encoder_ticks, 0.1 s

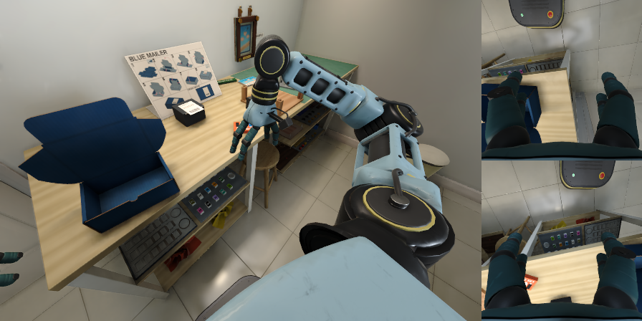R joints 76 75 -51 121 104 -109 -42, 377 -289 961, 0 10 -100, -1 100 10, 112, tips 19 -66 131, 19 66 131, -19 66 131, -19 -66 131. L joints 87 77 -63 121 106 -106 -43, 377 291 960, 0 -10 -99, 0 99 -10, 112, tips 19 66 131, 19 -66 131, -19 -66 131, -19 66 131. Torso joints 573. Base. Head -36 47. Camera 117 -47 1273, 55 -40 -73, -59 -81 0
2910,2896,1468,3421,3233,805,1571,112,19,-66,131,19,66,131,-19,66,131,-19,-66,131,3036,2923,1326,3421,3256,842,1558,112,19,66,131,19,-66,131,-19,-66,131,-19,66,131,573,0,0,2048,1638,2581

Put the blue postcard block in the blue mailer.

2909,2901,1468,3421,3234,807,1566,112,19,-66,131,19,66,131,-19,66,131,-19,-66,131,3037,2920,1326,3422,3255,840,1563,112,19,66,131,19,-66,131,-19,-66,130,-19,66,131,573,0,-10,2056,1638,2581
